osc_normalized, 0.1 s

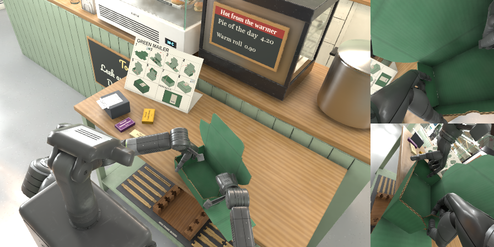R 535 -92 843, 30 5 -95, 56 80 22, 0, tips 16 34 107, 20 48 108, 7 46 62, -10 43 56, -22 42 50. L 534 103 859, -19 13 -97, -98 2 19, 73, tips 17 14 122, 18 -102 125, 6 -45 67, -9 -39 59, -21 -40 55. Base. Camera -140 -371 1896, 58 42 -70, 62 -78 5

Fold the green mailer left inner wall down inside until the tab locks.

[0.000, 0.000, 0.000, 0.000, 0.000, 0.000, 0.99, 0.000, 0.000, 0.000, 0.000, 0.000, 0.000, 0.000, 0.000, 0.000, 0.000, 0.000, 0.000, 0.000, 0.000, 0.000, -0.006, 0.001, 0.003, 0.000, 0.000, 0.000, -0.50, 0.000, 0.000, 0.000, 0.000, 0.000, 0.000, 0.000, 0.000, 0.000, 0.000, 0.000, 0.000, 0.000, 0.000, 0.000, 0.000, 0.000, 0.000]
